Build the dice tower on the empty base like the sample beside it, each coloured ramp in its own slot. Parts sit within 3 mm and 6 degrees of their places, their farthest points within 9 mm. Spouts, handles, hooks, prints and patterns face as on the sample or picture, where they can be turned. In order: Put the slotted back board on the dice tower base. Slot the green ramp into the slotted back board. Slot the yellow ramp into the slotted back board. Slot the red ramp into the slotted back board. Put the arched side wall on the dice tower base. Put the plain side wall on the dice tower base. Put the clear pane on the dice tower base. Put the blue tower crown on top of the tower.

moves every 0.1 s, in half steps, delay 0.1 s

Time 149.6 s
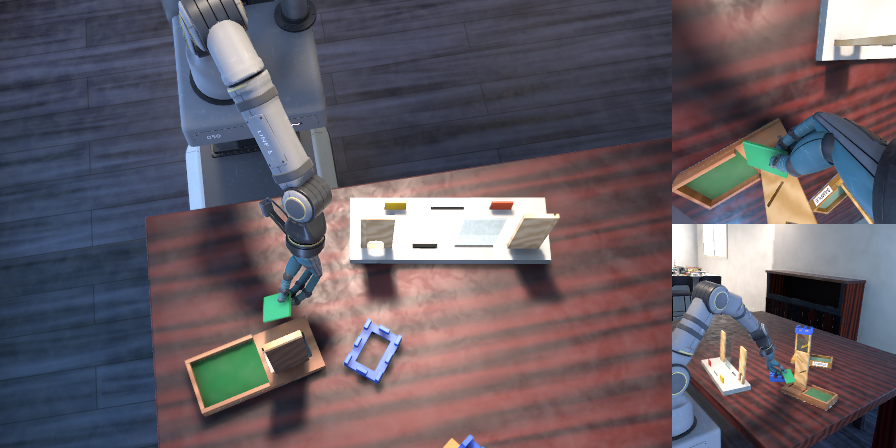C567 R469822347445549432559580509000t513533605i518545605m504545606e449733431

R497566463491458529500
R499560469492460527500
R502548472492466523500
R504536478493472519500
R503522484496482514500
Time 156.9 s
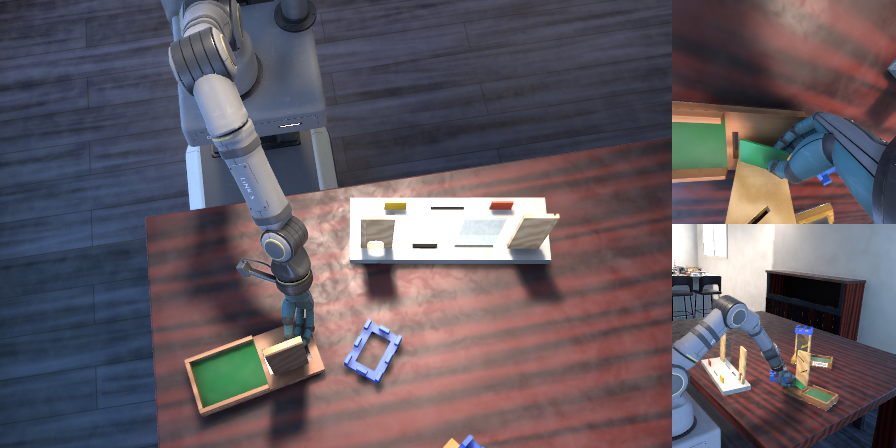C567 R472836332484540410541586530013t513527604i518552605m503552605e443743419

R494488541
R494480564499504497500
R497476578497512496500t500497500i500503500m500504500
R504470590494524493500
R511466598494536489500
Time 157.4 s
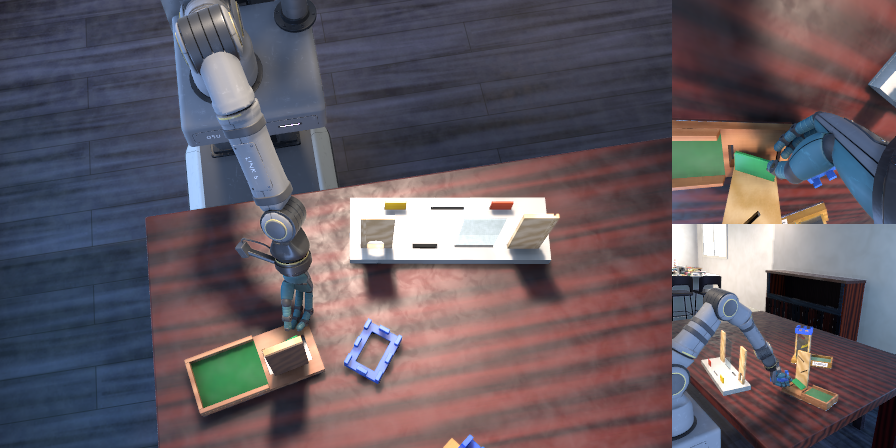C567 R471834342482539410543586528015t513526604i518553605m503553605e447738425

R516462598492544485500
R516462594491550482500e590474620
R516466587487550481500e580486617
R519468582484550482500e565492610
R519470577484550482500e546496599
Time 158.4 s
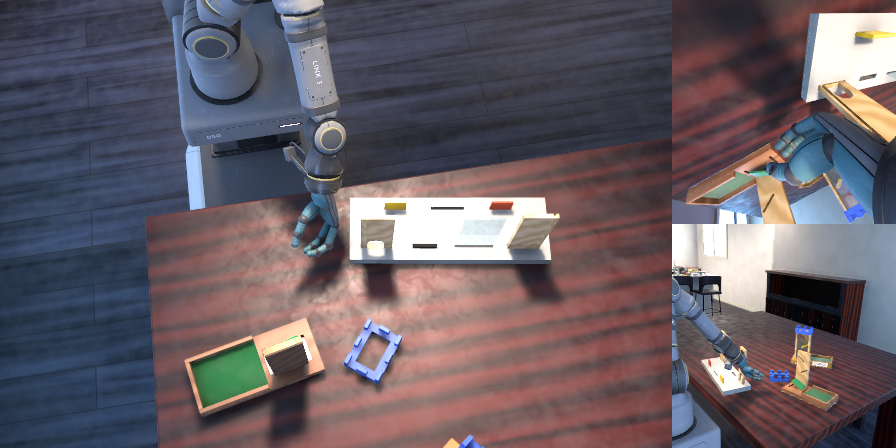C567 R477822376437534430565572477018t513524604i518555605m503556605e471730465

R526490557480546482500
R528490553480546482500
R532492550480546482500
R532492548481546480500
R536494546481546480500
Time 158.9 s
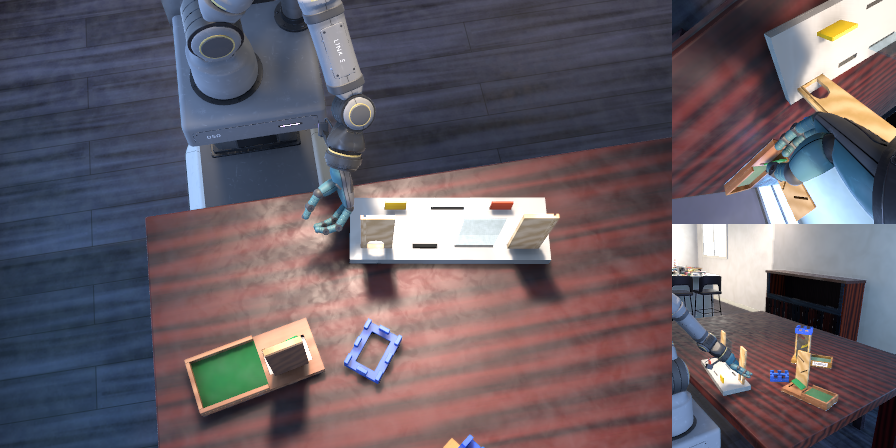C567 R482820386423534446562561451019t513524604i518555605m503556605e473731471

R540496543478546481500
R543498540478544481500
R549500536478544481500
R551502533478544481500
R556504531476544480500
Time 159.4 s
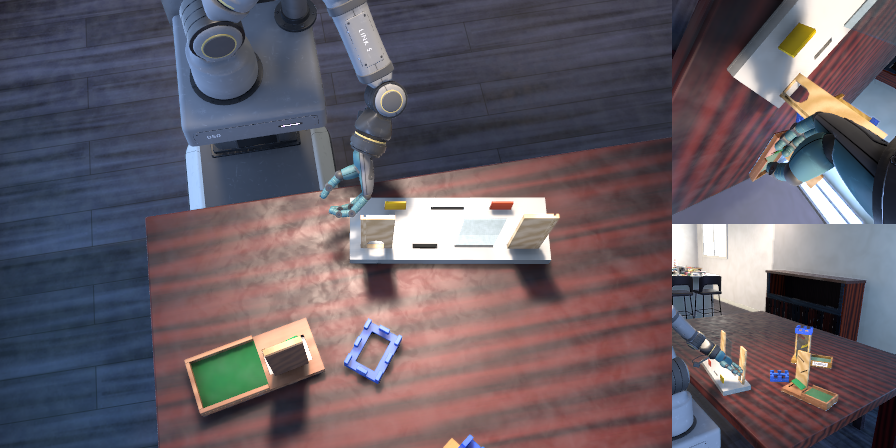C567 R491820396414539467549542423019t513524604i518555605m503556605e480737476

R561504526475544482500
R566506524475542482500
R571508518475542482500
R577512514476542480500
R587516508474542479500
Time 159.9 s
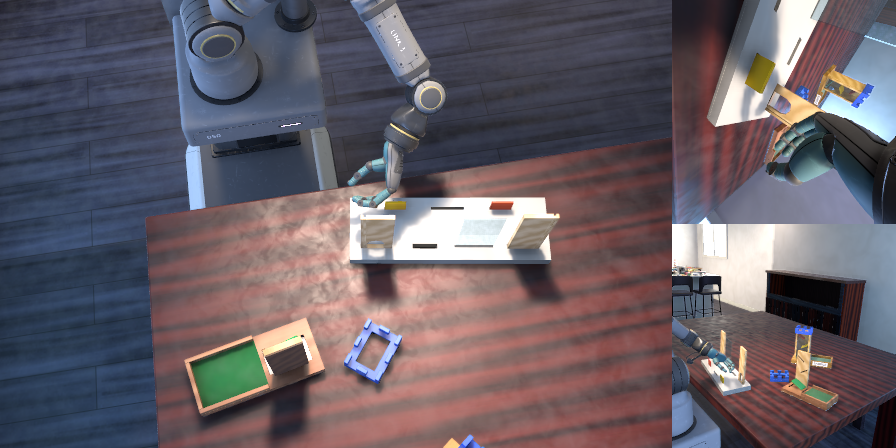C567 R503821401412545484530525408019t513524604i518555605m503556605e488745477

R594520502474542481500
R594526498475538482500
R587530493478532485500
R569534490482526487500
R549534490485522489500
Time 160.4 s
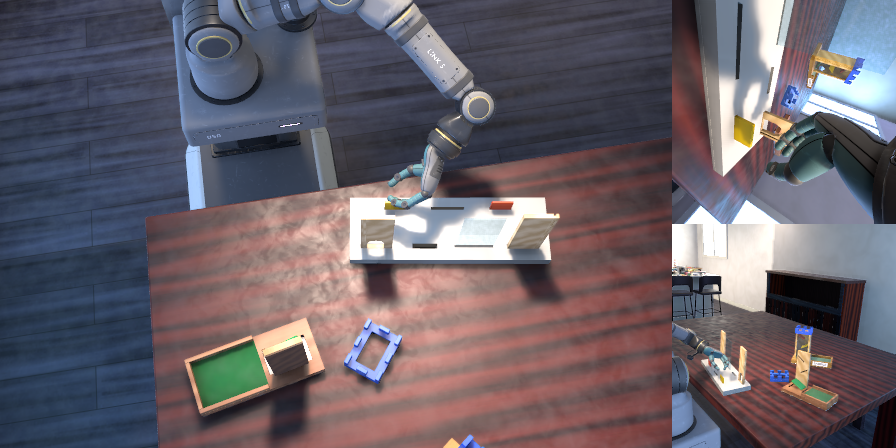C567 R521826401416554498506506400019t513524604i518555605m503556605e498762470

R526526492491514491500
R511514494
hold
hold
hold
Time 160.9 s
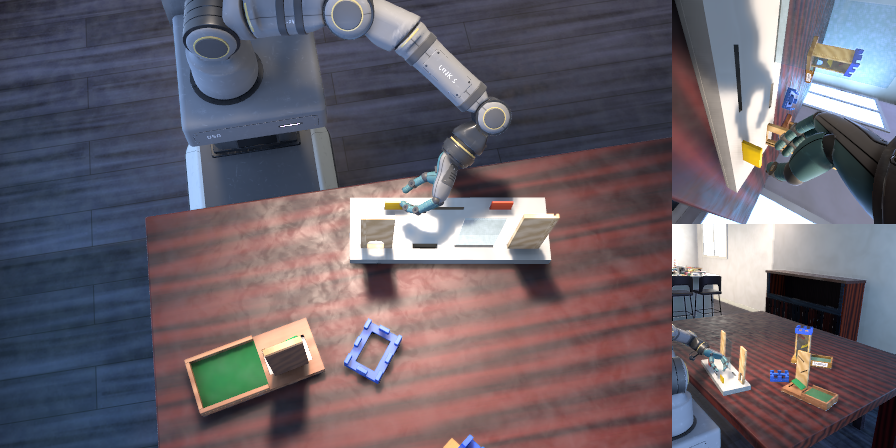C567 R526830400418557501499501400019t513524604i518555605m503556605e500772464

hold
hold
hold
R499498497
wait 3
R489514499
R480528500498502499500
R474538499
R474540499
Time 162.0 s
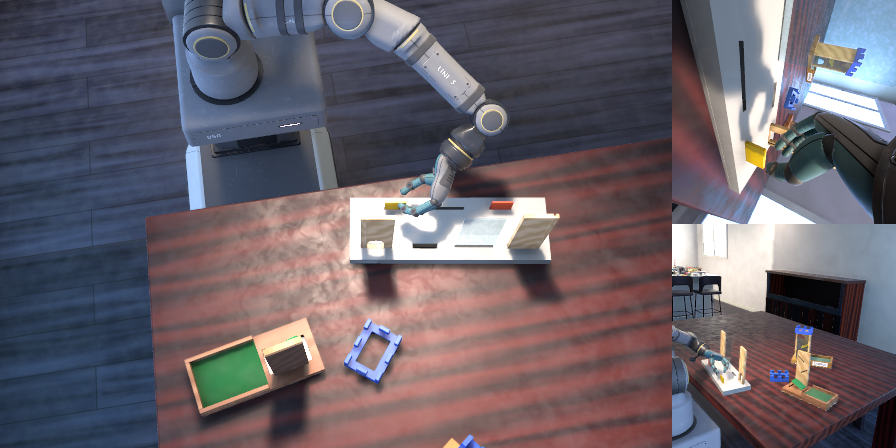C567 R524832400418557502498500400019t513524604i518555605m503556605e500772465

R478536499501500498500
R480532500
R487522500
hold
hold
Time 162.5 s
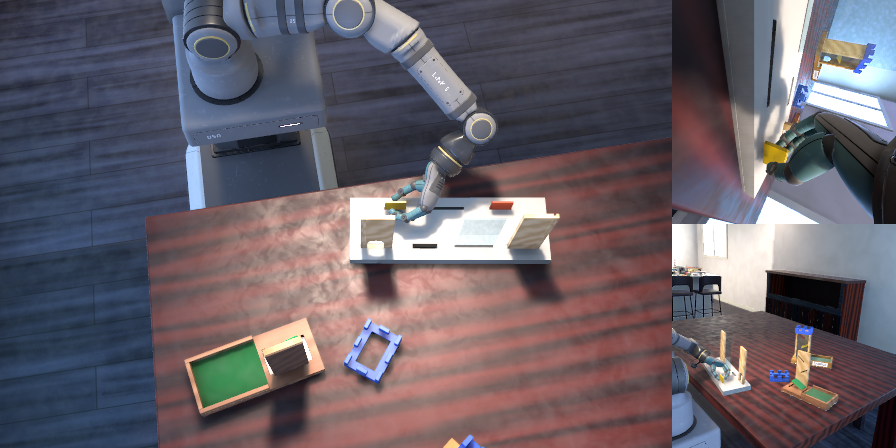C567 R521839400418558502498500400019t513524604i518555605m503556605e501773466

Rt500502500i500499500m500498500
Rt500504500i500496500m500496500
Rm500496500
Rt500504500i500496500m500496500
Rt500503500i500496500m500496500
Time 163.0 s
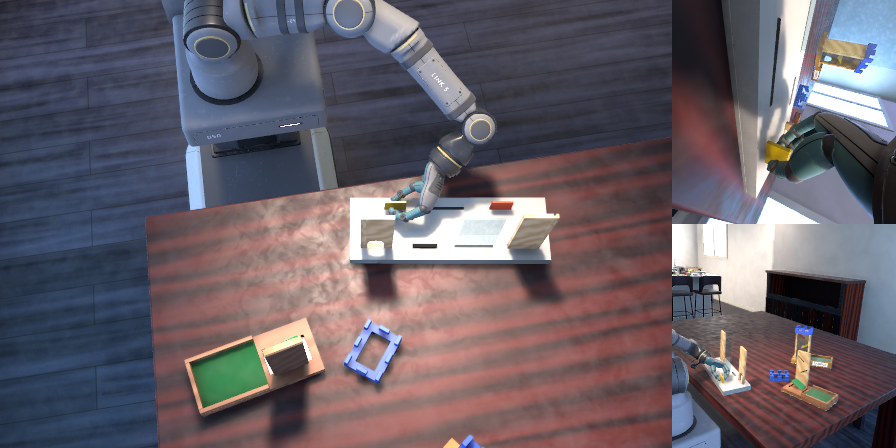C567 R520839400419558502498500400011t513528604i518551605m503551605e501773466

Rt500503500i500496500m500496500
Rt500503500i500496500m500496500
Rt500503500i500496500m500495500
Rt500504500i500496500m500495500
Rt500499500i500495500m500495500
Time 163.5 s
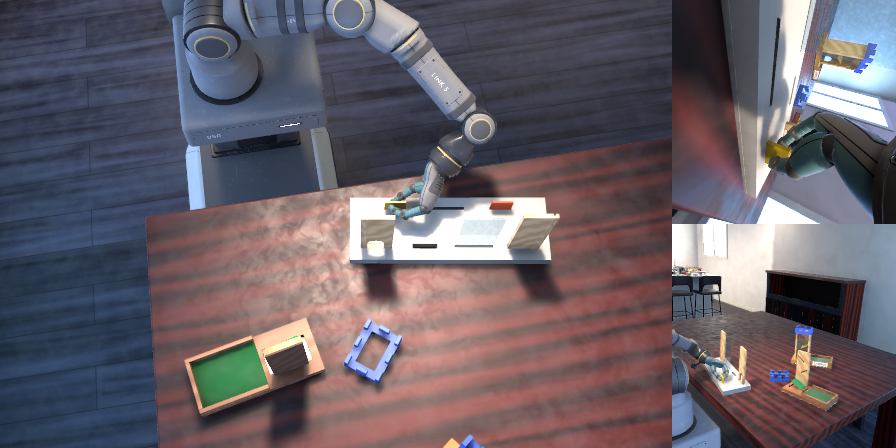C567 R521839400419558502498500400002t513531605i518546605m503545605e501773466

Rt500503499i500498499m500500499
Rt501509497i499496498m501499499
Rt501514495i499495497m501499498
Ri499494497m500497498
R498496499i499493497m500496498
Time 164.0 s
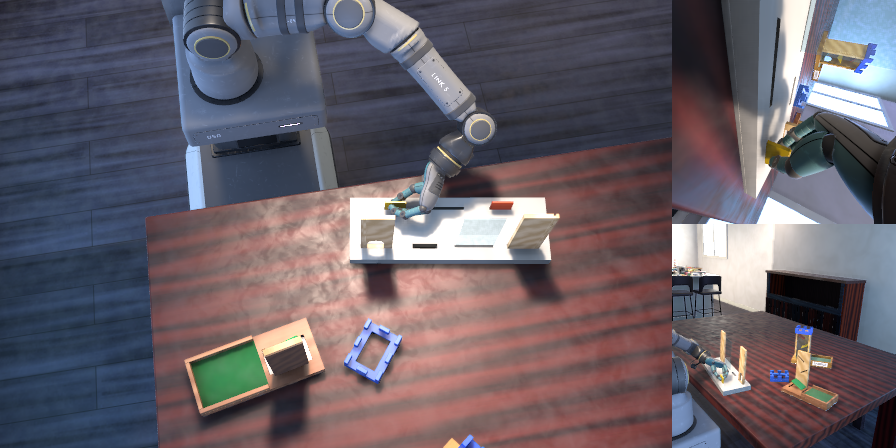C567 R520839400419558502498500400000t513532604i518545605m504546605e501773466

R499484497
R499468497
R499458497
R498456499e495478511
R498466499
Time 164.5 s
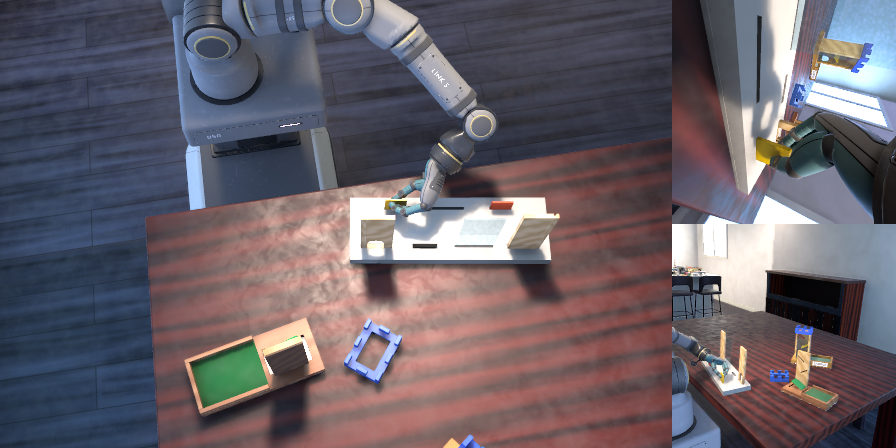C567 R521834400419558502498500400000t513532604i517545605m503545605e500770467

hold
hold
hold
hold
R484486501498508495500
R469474505495516487500
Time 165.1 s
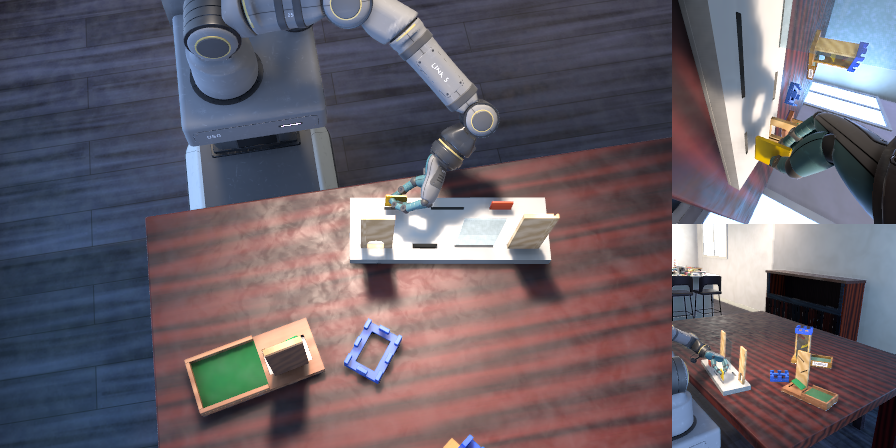C567 R521832400419558502498500400000t513532604i517545605m503545605e500769468

R447468508495528478500
R431470510493534472500
R422474505493538468500
R420478502492540465500
R424480493493540463500
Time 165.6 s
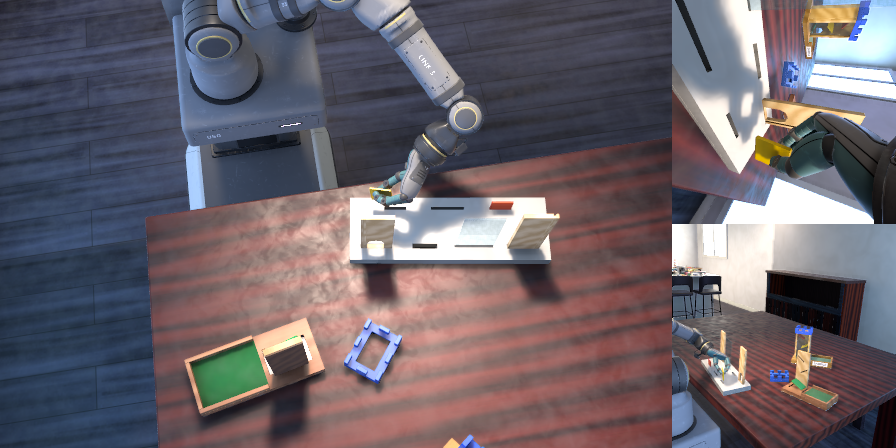C567 R510827402430570513479498402000t513533604i517545605m503545605e495756471

R429482487495540464500
R435480478495538464500
R439480474496538463500
R445480467494538462500
R449480463494536462500
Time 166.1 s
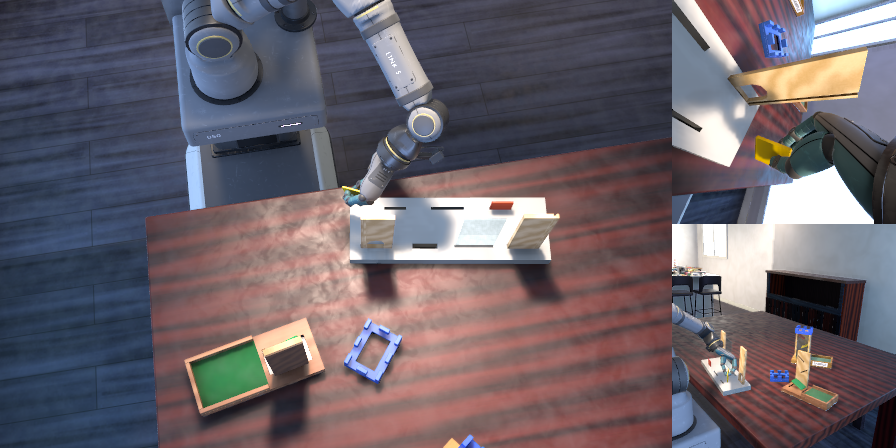C567 R498824400455586525454503411000t513533604i517545605m503545605e488745468

R452482456494536462500
R457482451495534460500
R457482446495536460500
R460482444495534460500
R462484440493534459500e471478464
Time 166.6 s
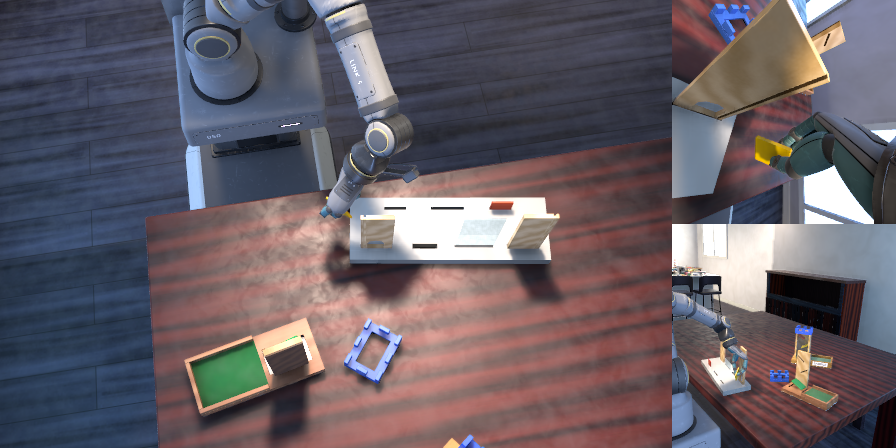C567 R490821391486595529436514424000t513533604i517545605m503545605e481737462

R462484436493534459500e471482462
R463486432493534459500
R463488429495534460500
R465490428495534458500
R464492426495536460500
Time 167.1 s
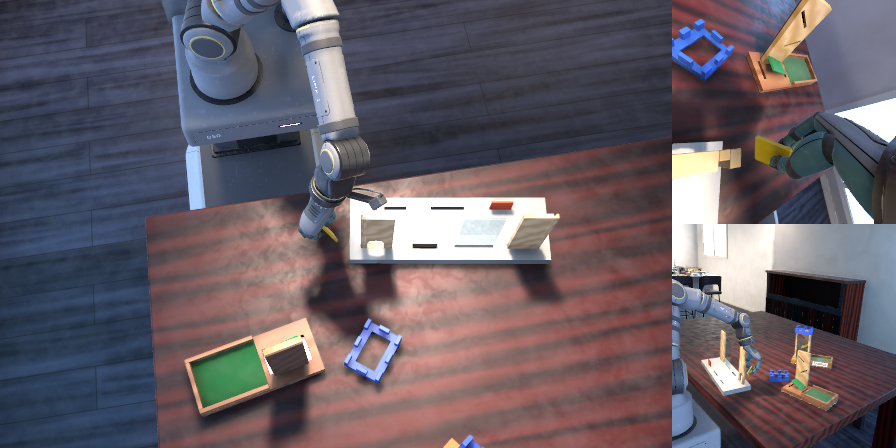C567 R485818380515596525427528438000t513533604i517545605m503545605e476735456

R463494423493536459500
R464496421493536459500
R462498420493536459500
R462500420493536459500
R460504420495536460500
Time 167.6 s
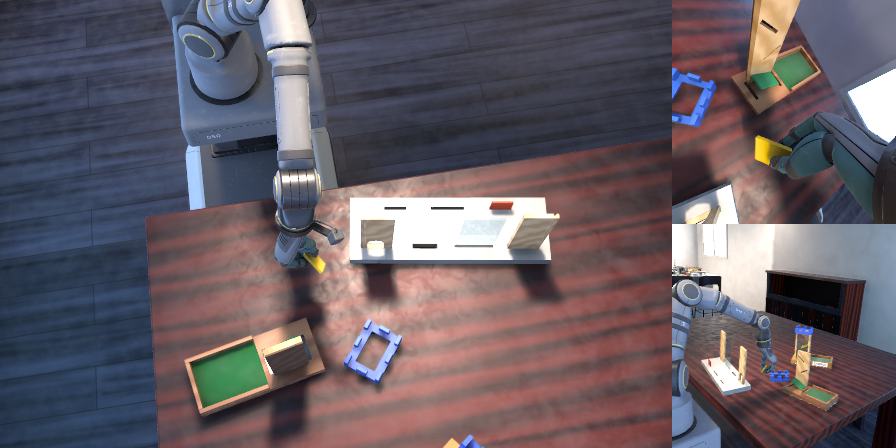C567 R479817363548587513425549456000t513533604i517545605m503545605e469735443

R460508417494536462500
R458510416494536462500
R455514417494538462500
R454516419494538462500
R453520421496538463500
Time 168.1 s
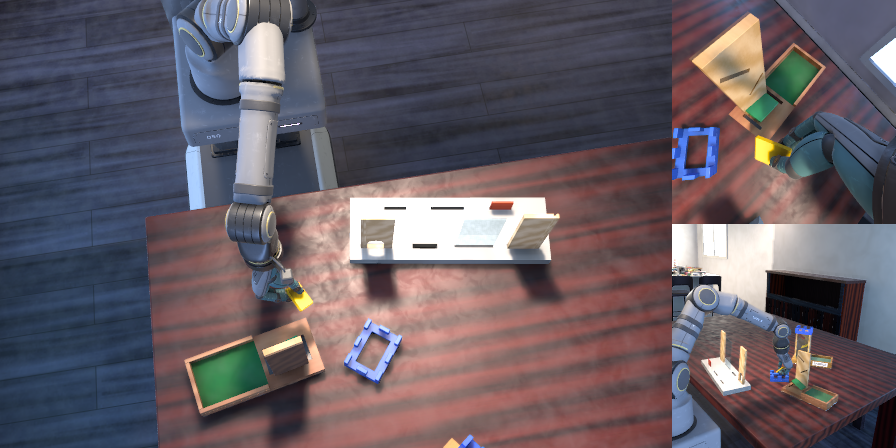C567 R472819347570571495431566472000t513533604i517545605m503545605e463739430

R456518429496534465500
R460518439497530470500
R468514454497526474500
R476512467498522481500
R486508478498516486500
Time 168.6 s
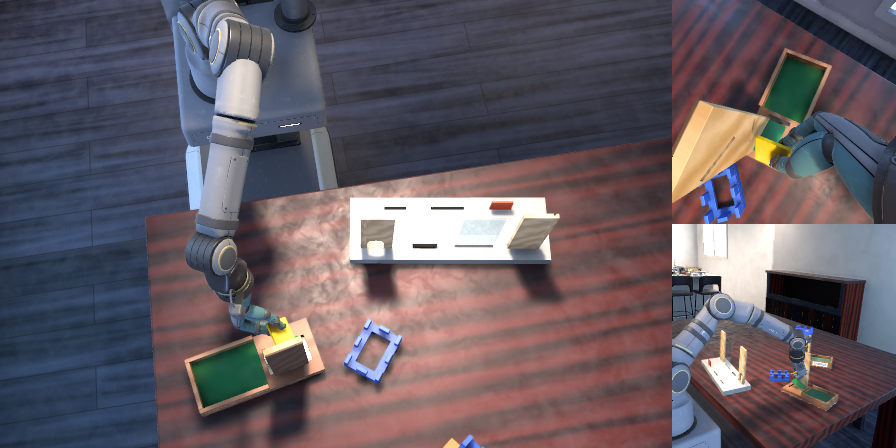C567 R465822334581555478441579484000t513533604i517545605m503545605e457745421

hold
hold
hold
hold
hold
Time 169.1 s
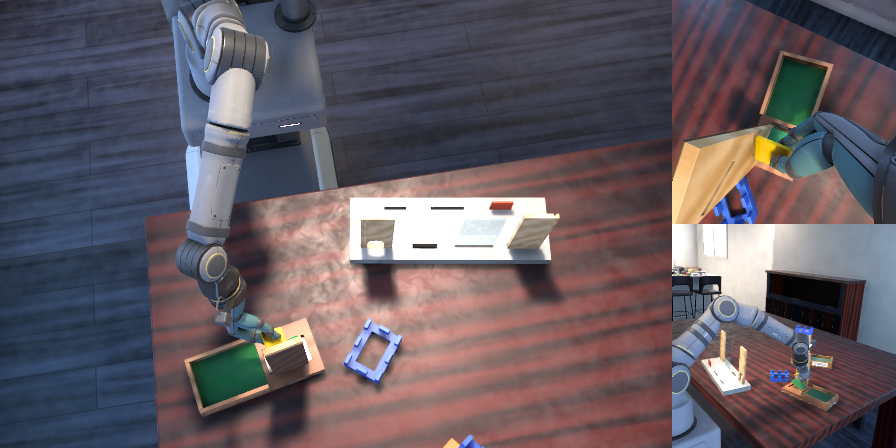C567 R464822331582551473444582487000t513533604i517545605m503545605e456746420

hold
R499500502
R501500503
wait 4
R499502497494500499500
R497504496489500499500
R498504495489500499500
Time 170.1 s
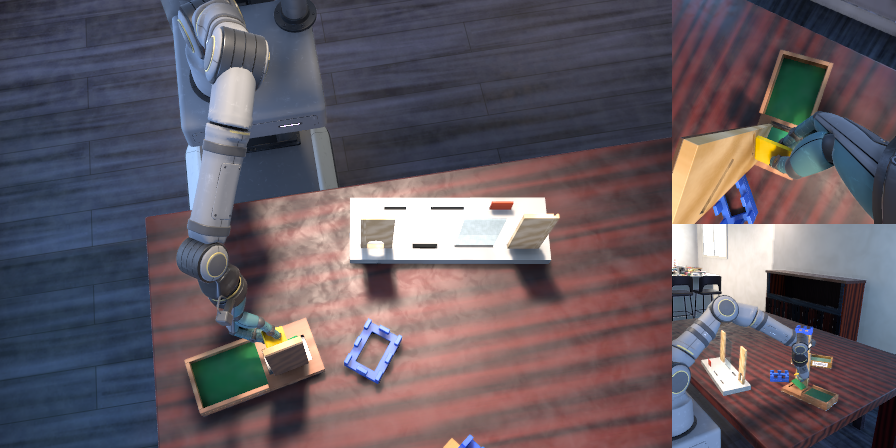C567 R464823332582551473444582486000t513533604i517545605m503545605e456745421

R498502495
R501500494
R502500492498500499500
hold
hold
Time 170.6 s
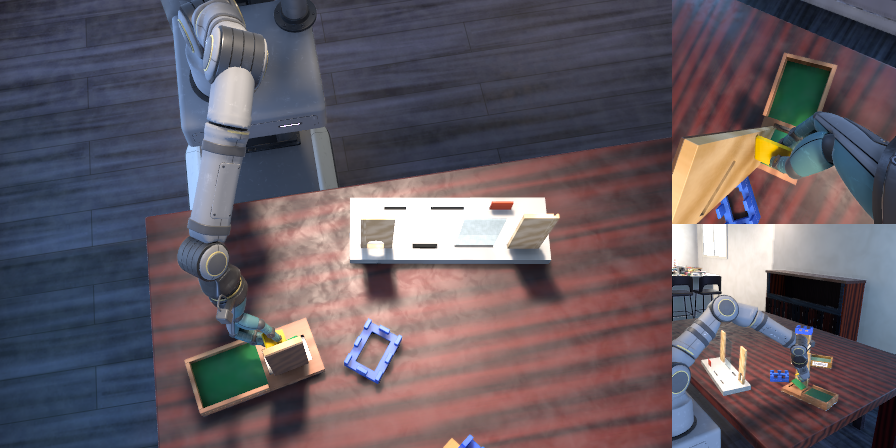C567 R464823330582549470445581482000t513533604i517545605m503545605e456745421

hold
hold
R502500492
R504500486502498501500
R506500483
R506500483504498500500
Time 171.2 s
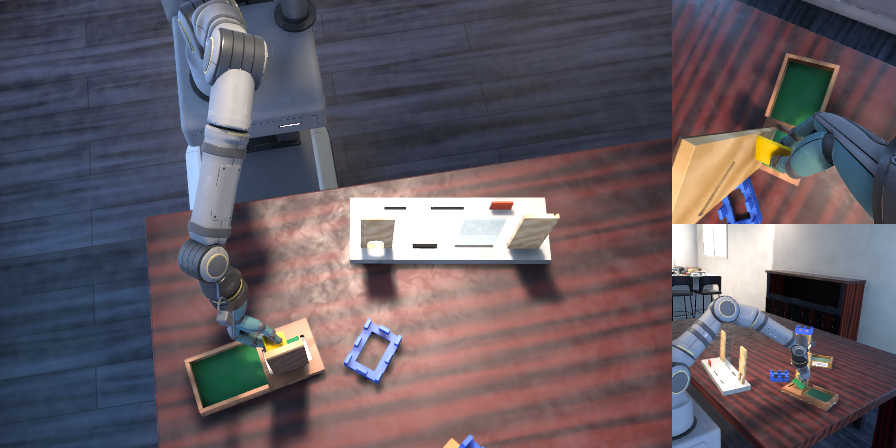C567 R465823329582549471445581482000t512533604i517545605m503545605e456746419

R505500485
hold
hold
hold
hold
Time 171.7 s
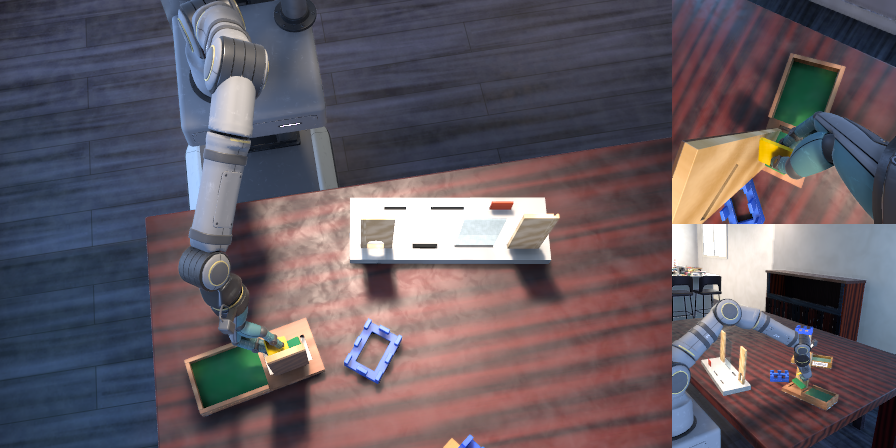C567 R465823327582550472445582483000t512533604i517545605m503546605e456748418

R502498496502502501500t503516494i500489495m500493497
R502498496505502503500t503519492i500487494m500492496
R504498497509502504500
R504498497509500504500i499488495
R502498496506500505500i498489495m502493497
hold
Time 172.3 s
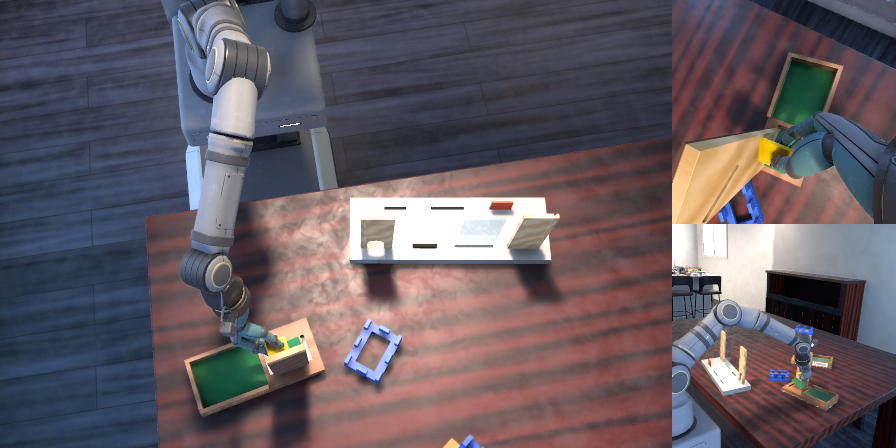C567 R465823328581552474443581487000t512533604i519544605m502545605e456749418

R500500496501500498500
R498498495502500492500t504519492m500492495e498508495
hold
R500496496
R502496496499500502500
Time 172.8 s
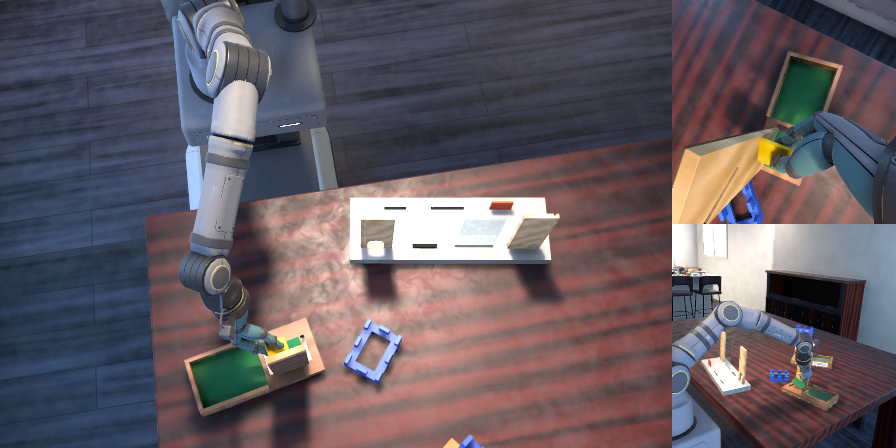C567 R465823327582551474445583488000t512533604i519544605m503545605e456750417

R504494497497500507500
R504496497
R504498497499500502500
hold
R500500496t504519492m501493497
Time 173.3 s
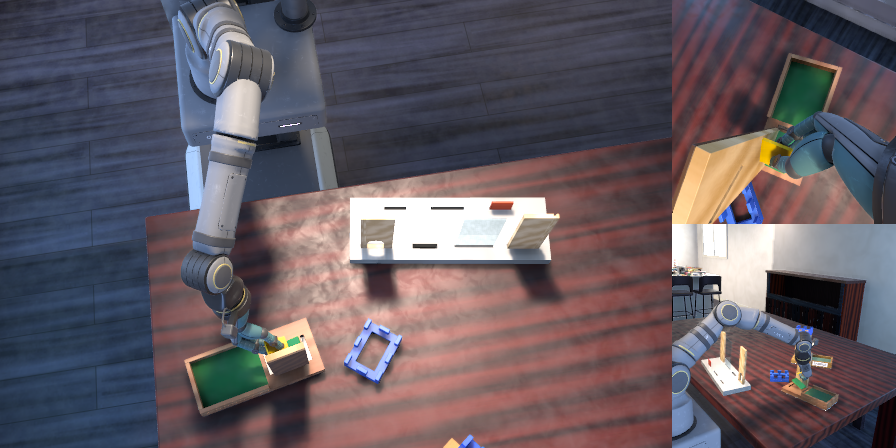C567 R465823327581553474443581487000t513533604i519544605m503545604e457750418

R501500494
hold
R503500493
hold
hold
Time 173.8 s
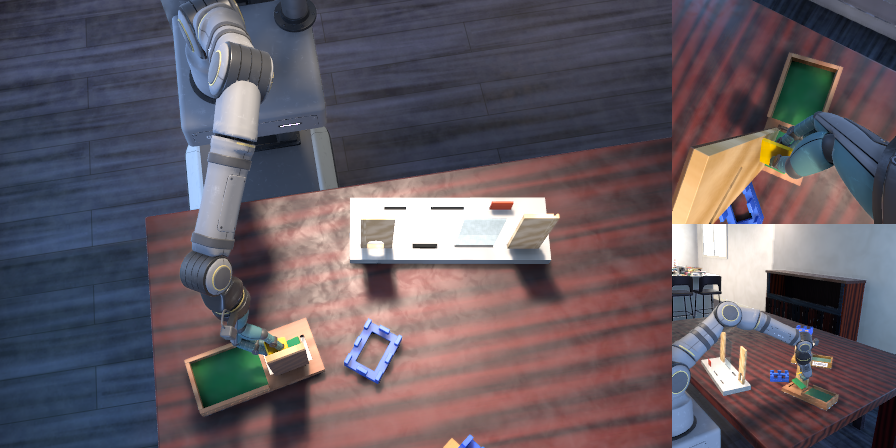C567 R465823327581553474443581488000t513533604i519544605m503545605e457751417

hold
hold
R502500496500502500500
R502500496503502499500
hold
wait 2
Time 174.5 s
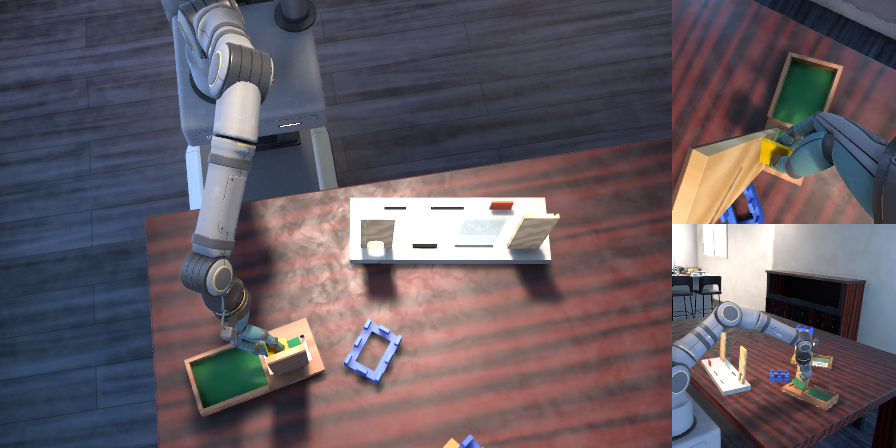C567 R466823327581553474443582489000t513533604i519544605m503545605e457751417

hold
R501500498t502510497i498494498m500496498
R500500500t501500500i500499500m500499500
Rt500499500i500501500m500501500
Rt500499500i501502500m500502500
Rt501498500i501502500m500502500
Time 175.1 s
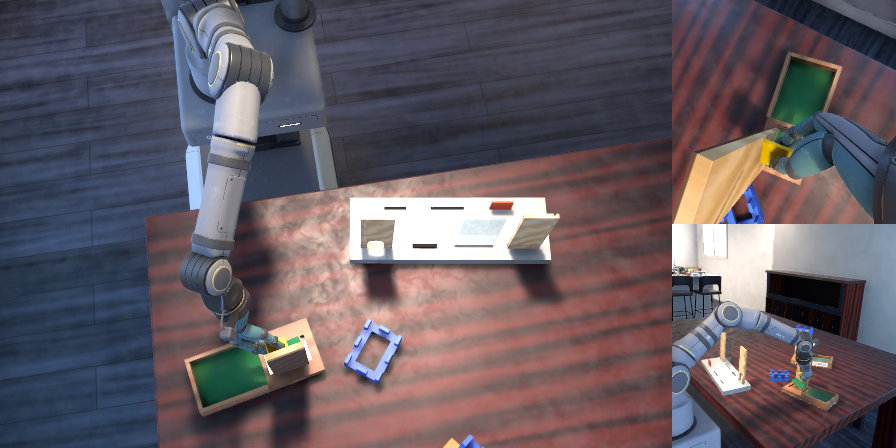C567 R465823327581553474443582489002t512531604i519546605m503546605e457751417

Rt501498500i501503500m500503500
Rt501493500i500507500m500507500
Rt500495500i499507500
Ri498505500
R496498503
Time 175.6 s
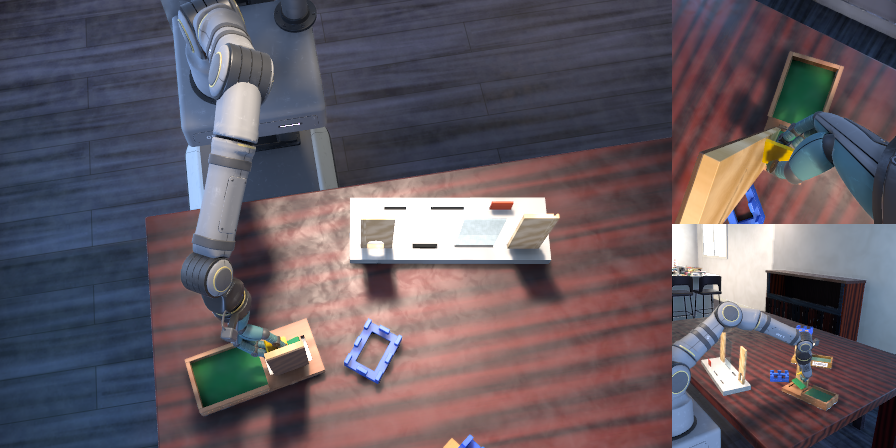C567 R466823327581553474443582489016t513525604i519553605m503554605e457751417

R484492515
R473484529
R466474548497496501500
R475466563493488501500t500499500i499501500m501501500
R515456571488476503500
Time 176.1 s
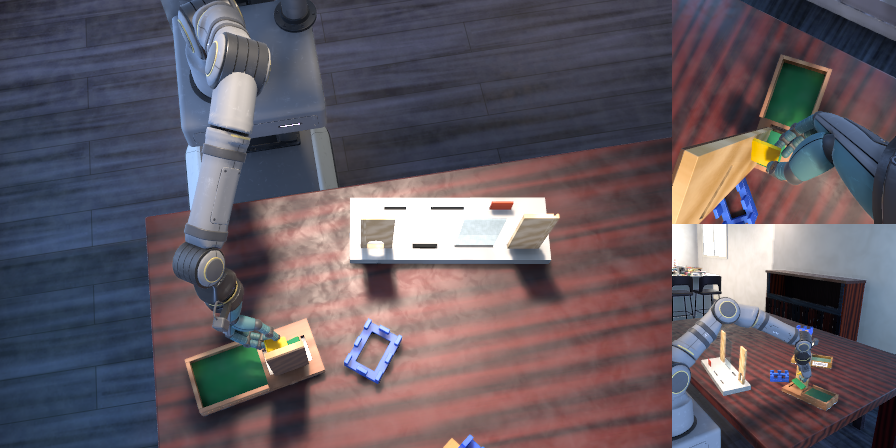C567 R462821331581553474443582488017t513525604i518554605m503554605e456747419

R560450570482468505500
R599446566480462506500
R621444563477460507500
R629444560474460508500
R630444561473462510500
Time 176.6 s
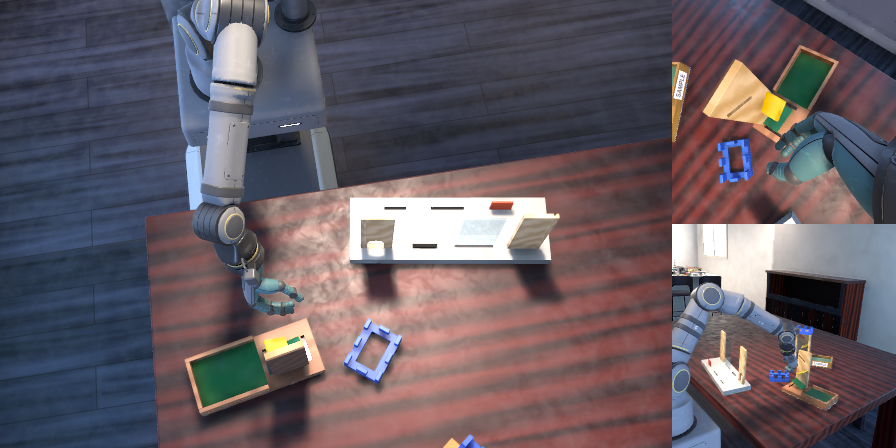C567 R476811345584553485446577466018t513524604i517555605m504555605e457735432

R629444563471464511500
R627444564471464511500
R627446569466464511500
R625448572464466510500
R624454578463466509500
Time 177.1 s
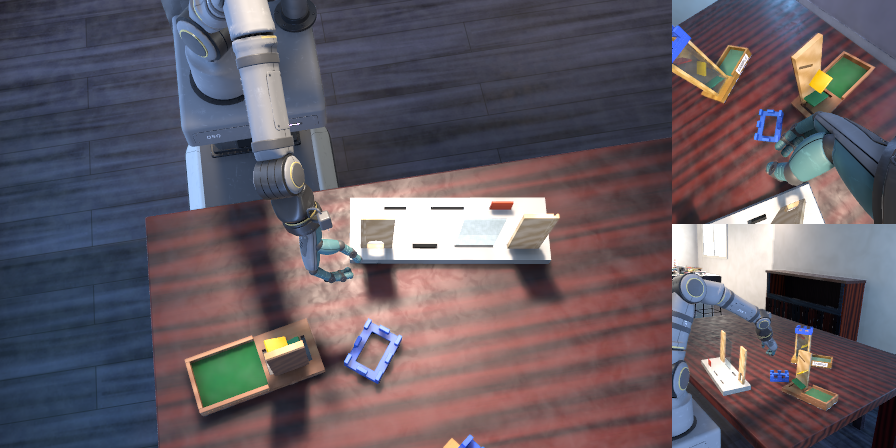C567 R503800359581558495453561436018t513524604i517555605m504555605e457726449

R623460582463466509500
R621472586461468508500
R619484589459468507500
R619500594458468505500
R618514593459468503500
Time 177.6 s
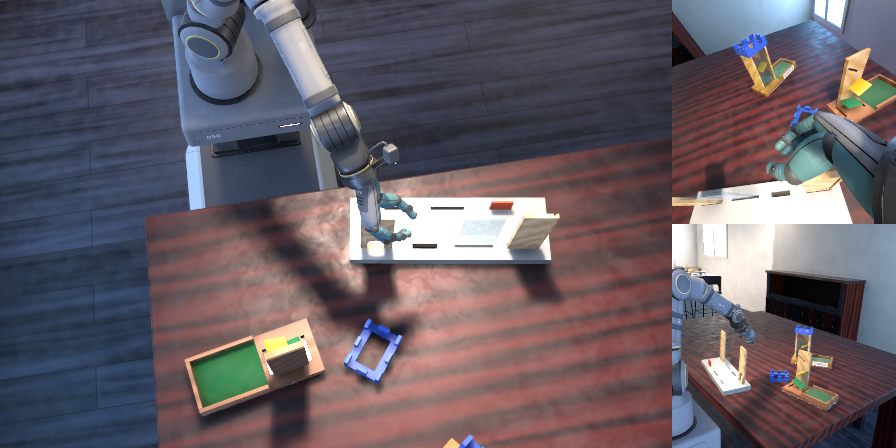C567 R525795374579562497464541416018t513524604i517555605m504555605e457724457

R617534590460470501500
R612554586463472498500
R605574578466474497500
R597590570469474494500
R592602559474476494500
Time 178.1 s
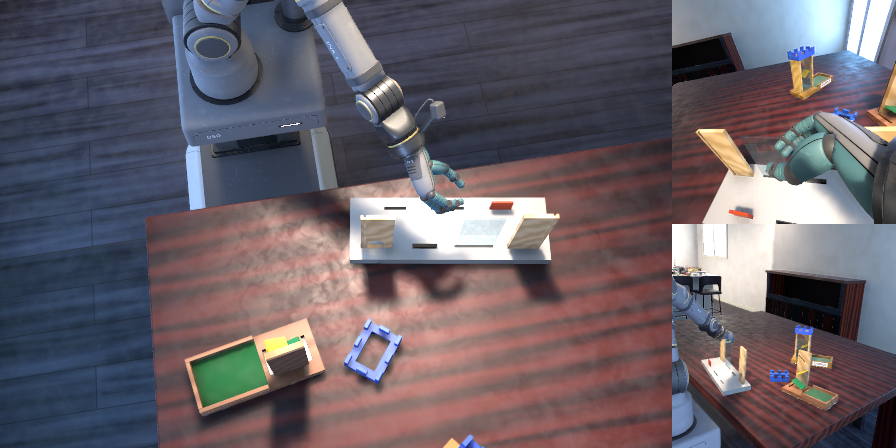C567 R547804390579561496482517403018t513524604i517555605m504555605e467728465

R585608549479480492500
R572604536483484494500
R559592525487486494500
R544574514491490496500
R532558506495492497500
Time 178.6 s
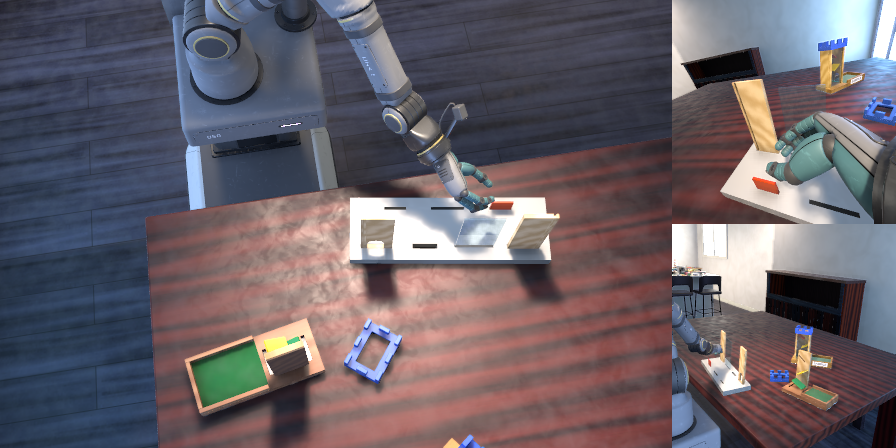C567 R564824399582558498496503400018t513524604i517555605m504555605e486743465

R519538502
hold
hold
hold
hold
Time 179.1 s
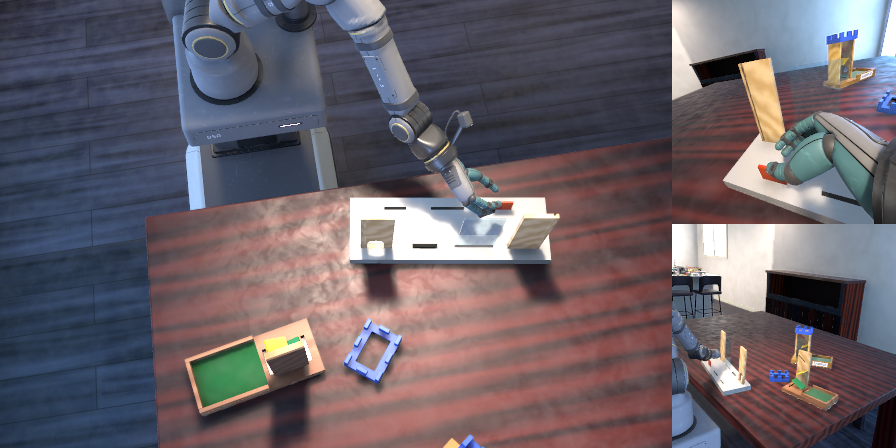C567 R566829399582557499498502400018t513524604i517555605m504555605e489747464

hold
hold
hold
R497498496
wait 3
R507514499
R514530498
R521540499
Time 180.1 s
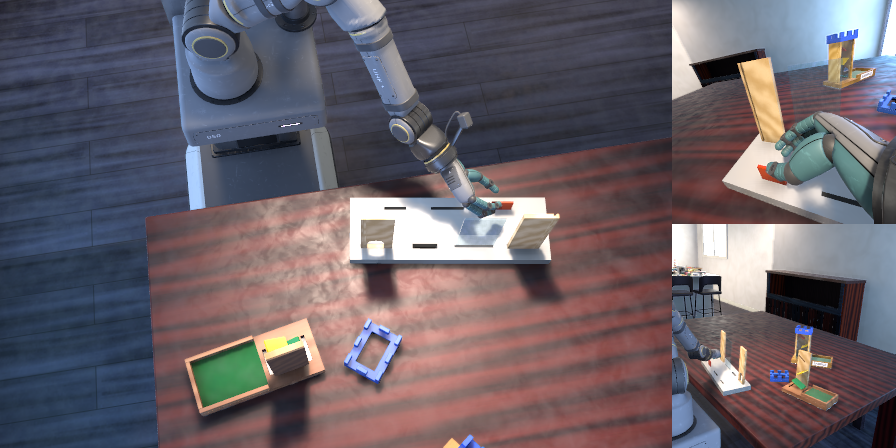C567 R567831399582557499498502400018t513524604i517555605m504555605e490748463

R521542499
R518536500
R513532500
R509522500
hold
